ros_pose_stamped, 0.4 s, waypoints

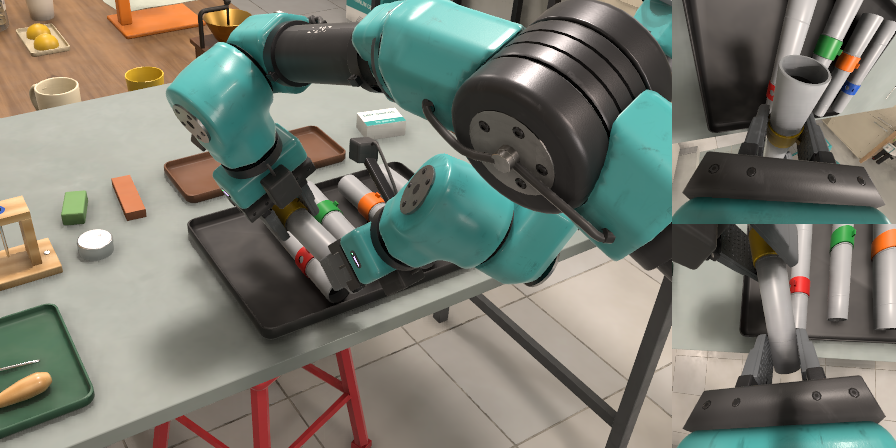R 655 125 91, 67 -12 -74, -21 -98 -3, 31. L 758 102 104, -15 -41 -90, -28 -85 44, 35. Camera 275 678 616, 48 -66 -57, -80 -60 2
right_pose: {position: {x: 0.6548, y: 0.1249, z: 0.0914}, orientation: {x: 0.926, y: -0.104, z: 0.362, w: 0.025}}
right_gripper: {position: 0.0307}
left_pose: {position: {x: 0.7581, y: 0.1017, z: 0.1043}, orientation: {x: 0.962, y: -0.158, z: -0.043, w: 0.221}}
left_gripper: {position: 0.0354}

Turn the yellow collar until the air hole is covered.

right_pose: {position: {x: 0.6548, y: 0.1252, z: 0.0903}, orientation: {x: 0.928, y: -0.101, z: 0.358, w: 0.023}}
right_gripper: {position: 0.0000}
left_pose: {position: {x: 0.7581, y: 0.1012, z: 0.1053}, orientation: {x: 0.985, y: -0.131, z: -0.031, w: 0.109}}
left_gripper: {position: 0.0008}
